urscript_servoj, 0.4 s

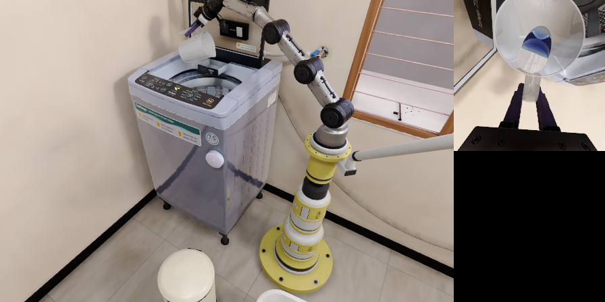R joints 56 51 -1 33 16 51 -43, 466 -601 1147, 58 -48 -65, 41 87 -28, 22. Camera 552 759 1574, -14 -75 -65, -98 19 -1
servoj([0.9771, 0.8821, -0.0257, 0.5821, 0.2771, 0.8832, -0.7498])
rq_move(185)

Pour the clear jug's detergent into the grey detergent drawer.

servoj([0.9818, 0.8135, 0.0202, 0.6699, 0.3178, 0.7854, -0.7954])
rq_move(255)
